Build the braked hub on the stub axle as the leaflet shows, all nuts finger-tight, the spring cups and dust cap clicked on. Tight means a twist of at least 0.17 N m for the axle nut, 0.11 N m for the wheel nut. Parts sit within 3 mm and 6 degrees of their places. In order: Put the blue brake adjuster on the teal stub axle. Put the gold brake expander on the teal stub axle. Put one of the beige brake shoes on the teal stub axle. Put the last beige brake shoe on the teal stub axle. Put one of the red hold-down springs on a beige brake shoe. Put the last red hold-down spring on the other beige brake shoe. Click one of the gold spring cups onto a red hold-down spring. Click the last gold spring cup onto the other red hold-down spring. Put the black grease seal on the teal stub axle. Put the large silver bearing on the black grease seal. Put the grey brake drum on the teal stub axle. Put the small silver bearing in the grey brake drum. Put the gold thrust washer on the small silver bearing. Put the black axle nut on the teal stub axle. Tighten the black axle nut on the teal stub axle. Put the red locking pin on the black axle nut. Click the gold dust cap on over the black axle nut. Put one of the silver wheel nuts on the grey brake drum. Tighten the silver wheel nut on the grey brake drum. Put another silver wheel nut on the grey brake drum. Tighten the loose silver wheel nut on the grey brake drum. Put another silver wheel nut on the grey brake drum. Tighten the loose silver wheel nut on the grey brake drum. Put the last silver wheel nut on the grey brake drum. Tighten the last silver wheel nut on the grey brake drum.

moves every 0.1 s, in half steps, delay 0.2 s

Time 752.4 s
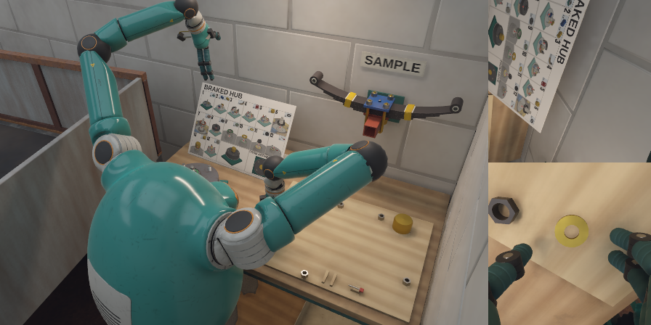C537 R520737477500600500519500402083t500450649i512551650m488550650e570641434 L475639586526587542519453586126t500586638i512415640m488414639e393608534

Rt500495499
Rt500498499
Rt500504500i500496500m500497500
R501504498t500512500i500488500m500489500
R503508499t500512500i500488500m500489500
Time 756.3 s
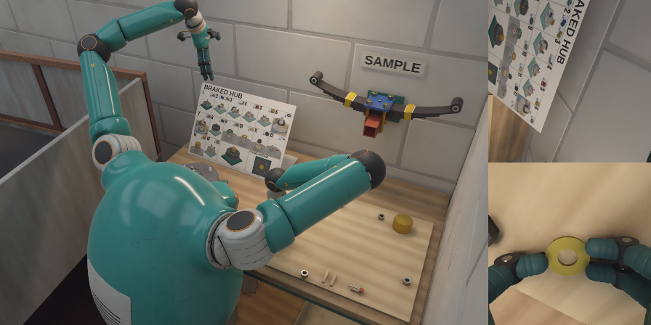C537 R522748477500600500520500402029t500474629i512520630m488521630e571649436 L475639586526587542519453586126t500586638i512415640m488414639e393608534

R449468533500496500500e467480541
R431454544500494500500e455474555
R424448549500494500500e449474558
R421450550500494500500e445478556
R419446553500494500500e440478553
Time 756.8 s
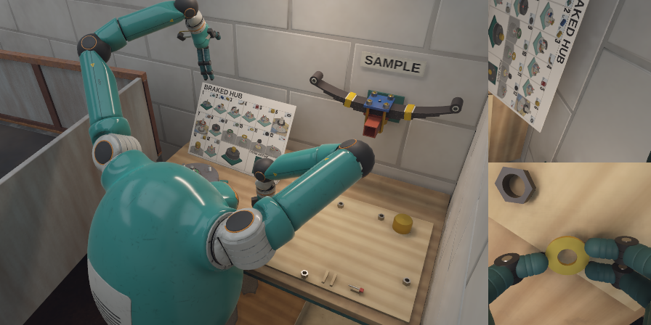C537 R512741483500600500523500403029t500474629i512520630m488520631e564645445 L475639586526587542519452586126t500586638i512415640m488414639e393608534

R418446552500494500500e437478550
R420450549499494502500e437482547
R420448551502492501500
R420448551502492501500
R420446551500494500500
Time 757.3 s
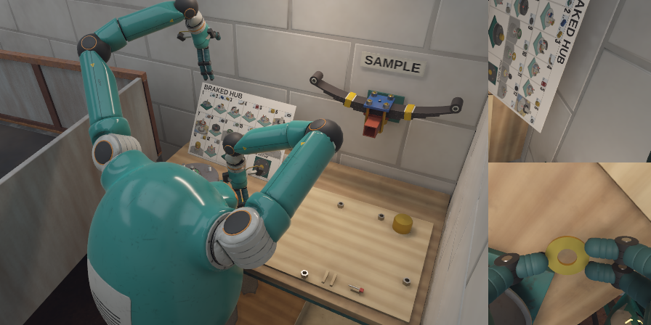C537 R490727497500600499528499404029t500474629i512520630m488520631e548639459 L475639586526587542519453586126t500586638i512415640m488414639e393608534

R420448551500494500500
R419448550502494501500
R420448549502494501500
R421450550500492500500
R421458550500492500500
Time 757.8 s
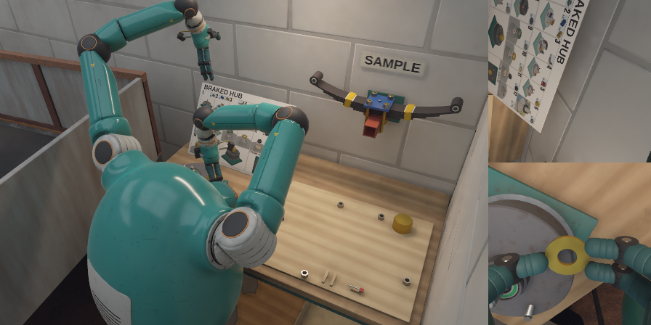C537 R468713512500600500534500406029t500474629i512520630m488520631e527636469 L475639586526587542519453586126t500586638i512415640m488414639e393608534

R428472546502494501500
R452500532
R478524515
R495524504
hold
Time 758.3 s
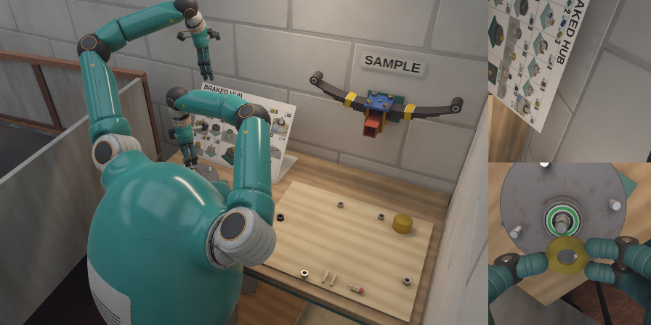C537 R449704524500600500539500408029t500474629i512520630m488520631e505637474 L475639586526587542519453586126t500586638i512415640m488414639e393608534

Rm500497497
hold
R502500501
R509508505
R518516508
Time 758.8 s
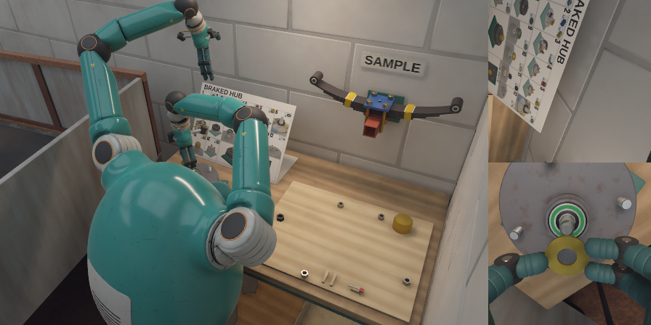C537 R448707524500600501539500408029t500474629i512520630m488520630e504639475 L475639586526587542519453586126t500586638i512415640m488414639e393608534

R518522508
R513524505
R506524501
R500524500
R498524499
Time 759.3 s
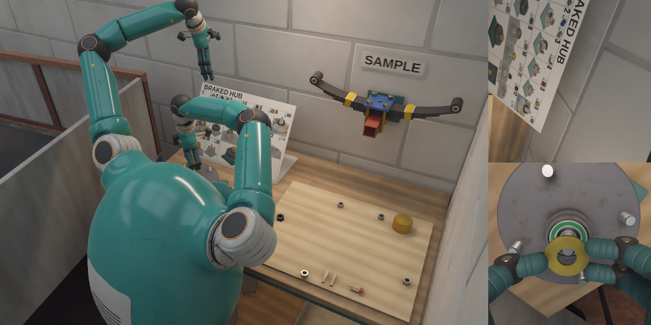C537 R452711526500600501539500408029t500474629i512520630m488520629e507641475 L475639586526587542519453586126t500586638i512415640m488414639e393608534

R500524500
R500522500
R500520500
R500514500
hold
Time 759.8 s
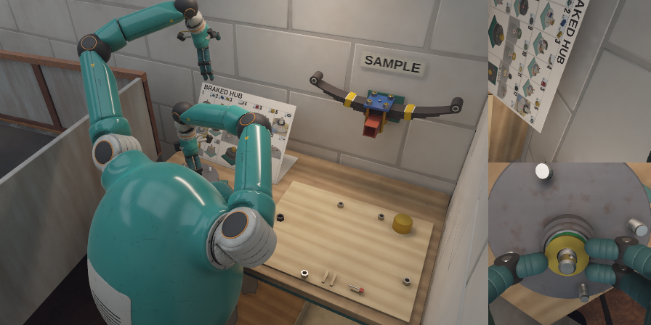C537 R452718526500600501539501408029t500474629i512520630m488520629e507644476 L475639586526587542519453586126t500586638i512415640m488414639e393608534

hold
R500502500498498499500t500502500i500499500m500498500
Rt500501500i500500501m500500501
Rt500498500i500502500m500502500
Rt500497500i500503500m500503500
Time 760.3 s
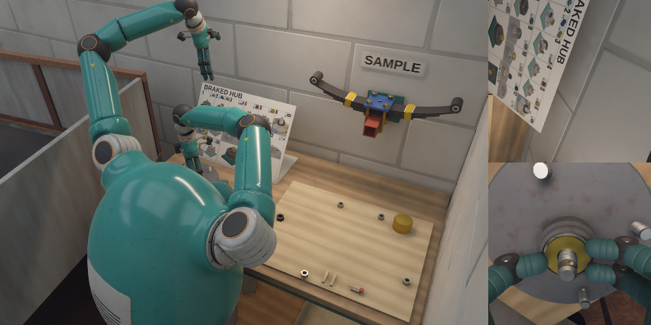C537 R452719526500600500540500408029t500474629i512520630m488520630e506645476 L475639586526587542519453586126t500586638i512415640m488414639e393608534

Rt500495500i500505500m500505499
R500498500t500493501i500509500m500507500
R500484500i500509501
R500464500m500504501
R503438499t500502500i500502500
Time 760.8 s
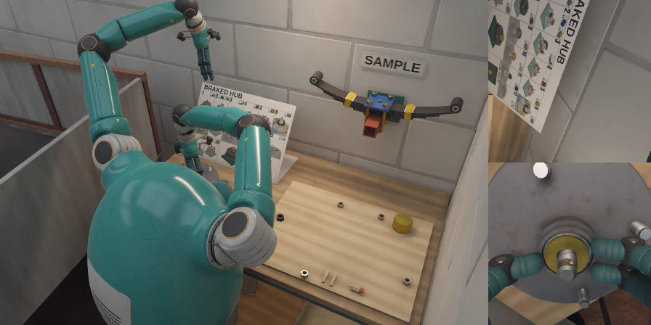C537 R452719526500600500540500408040t500468629i512526630m488526630e506645476 L475639586526587542519453586126t500586638i512415640m488414639e393608534

R510422494i500499500
R540448481t500503500i500499500
R571486469500498500500m500501500
R588518462499496502500
R593532461499494502500
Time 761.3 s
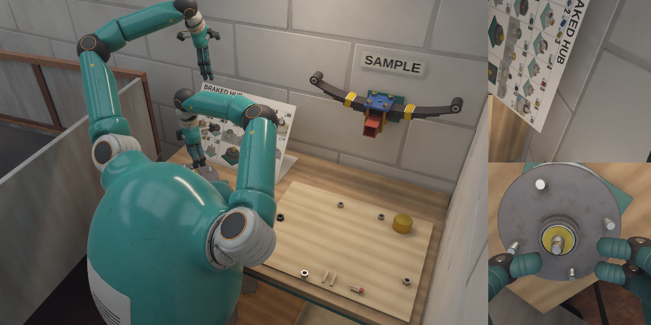C537 R458705523501600500540500408042t500469630i512529631m488528630e511637474 L475639586526587542519453586126t500586638i512415640m488414639e393608534

R592538460
R589540461498496499500
R589540461498496499500
R589540461498496499500
R592540460498496499500e570508453
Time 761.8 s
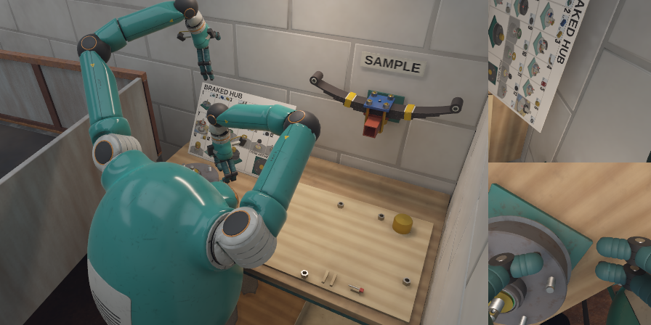C537 R482714512500600500544500410042t500470630i512529631m488529630e537638466 L475639586526587542519453586126t500586638i512415640m488414639e393608534

R591540462500496500500
R591538462501494498500
R588540458498494499500
R587538460498496499500
R582536464500496500500
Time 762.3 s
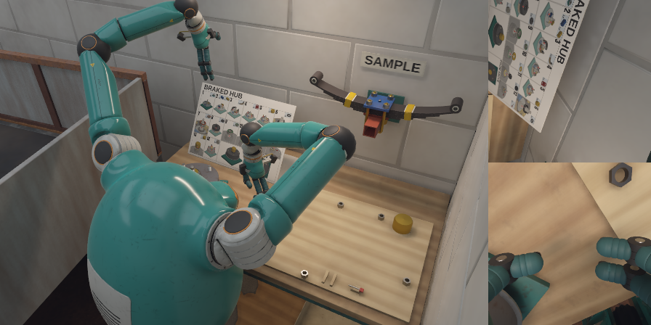C537 R507725501500600500548500412042t500470630i512529631m488529630e556641452 L475639586526587542519453586126t500586638i512415640m488414639e393608534

R564526472
R540518481
R518510492
R505502498
hold
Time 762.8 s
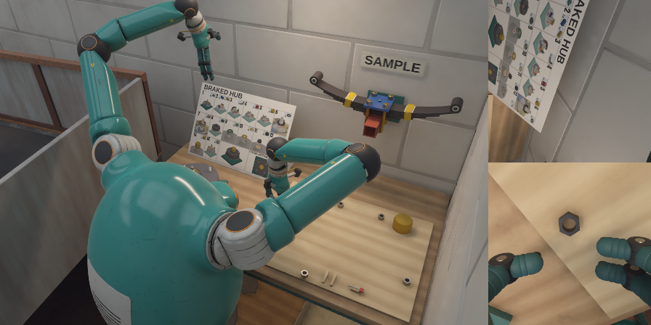C537 R524732493500600500550501414042t500470630i512529631m488529630e568646439 L475639586526587542519453586126t500586638i512415640m488414639e393608534

hold
R500500500
Rt500495506i500505506m500505506
Rt500484513i500519514m500519514
Rt500469516i500534516m500534516
Rt500463510i500537510m500537510
Ri500525502
